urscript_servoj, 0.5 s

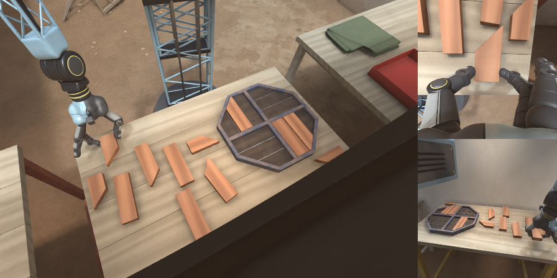R joints 61 66 15 112 -32 -7 53, 520 -382 885, 34 5 -94, 23 -97 3, 49, tips 0 -37 175, 30 105 172, 0 35 177, -30 102 174. Torso joints 787. Base. Camera 983 -105 1586, -47 12 -88, 22 97 1
servoj([1.0627, 1.1557, 0.2667, 1.9557, -0.5538, -0.1294, 0.9216])
rq_move(173)
set_thumb([0.000, -0.037, 0.175])
set_index([0.030, 0.105, 0.172])
set_middle([0.000, 0.035, 0.177])
set_ring([-0.030, 0.102, 0.174])
set_torso([0.787])
set_base([0.000, 0.000, 0.0000])

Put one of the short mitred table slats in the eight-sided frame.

servoj([0.8734, 1.1090, 0.1710, 2.0899, -0.4590, -0.2840, 0.9805])
rq_move(198)
set_thumb([0.000, -0.011, 0.167])
set_index([0.030, 0.104, 0.172])
set_middle([0.000, -0.004, 0.163])
set_ring([-0.030, 0.108, 0.170])
set_base([0.000, 0.000, -0.0002])
